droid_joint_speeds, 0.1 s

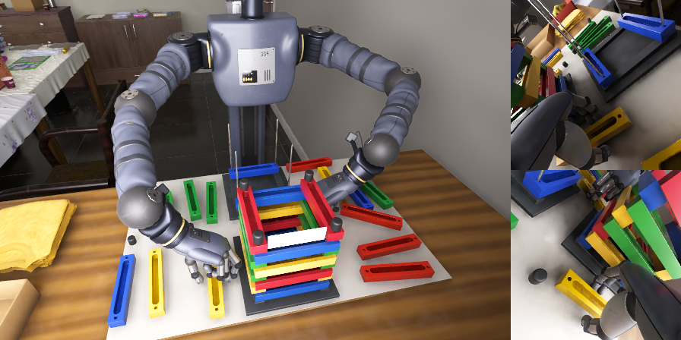R joints 81 26 -87 36 123 -68 -92, 706 -213 26, 21 -1 -98, 2 100 0, 41, tips 15 19 124, 23 75 126, 6 75 125, -10 40 66, -22 39 59. L joints 81 30 -91 72 116 -61 -60, 582 73 26, 0 0 -100, 5 100 0, 41, tips 15 -19 124, 24 -75 126, 6 -75 125, -10 -41 66, -22 -39 59. Torso joints 648. Base. Camera 1057 -193 564, -78 15 -61, 20 98 0

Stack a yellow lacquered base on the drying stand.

[-0.01, -0.02, 0.00, -0.04, 0.00, 0.00, -0.02, 0.57, 0.000, 0.000, 0.000, 0.000, 0.000, 0.000, 0.000, 0.000, 0.000, 0.000, 0.000, 0.000, 0.000, 0.000, 0.000, 0.00, 0.00, 0.00, 0.00, 0.00, 0.00, 0.00, 0.63, -0.001, -0.053, 0.000, 0.000, 0.051, 0.000, 0.000, 0.041, 0.000, 0.000, 0.000, 0.000, 0.000, 0.000, 0.000, 0.000, 0.000, 0.000, 0.00]
